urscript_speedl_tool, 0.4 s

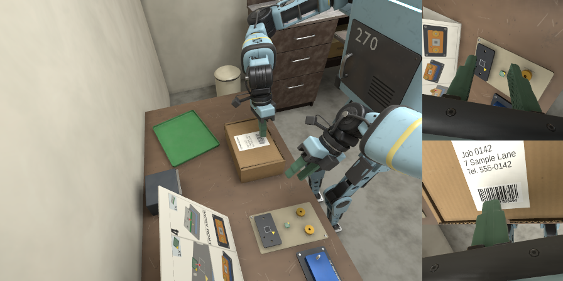R 120 598 562, 5 97 -26, -19 26 95, 0. L 178 556 353, -57 81 -12, 80 58 16, 41. Base. Camera 1505, -8 74 67, 99 11 0

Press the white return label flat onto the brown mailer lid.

speedl(in_tool([0.022, 0.136, -0.174, 0.01, -0.01, 0.01]), a=5) # right
rq_move(197) # right
speedl(in_tool([0.000, 0.000, 0.000, 0.00, 0.00, 0.00]), a=5) # left
rq_move(161) # left
set_base([0.000, 0.000, 0.000])
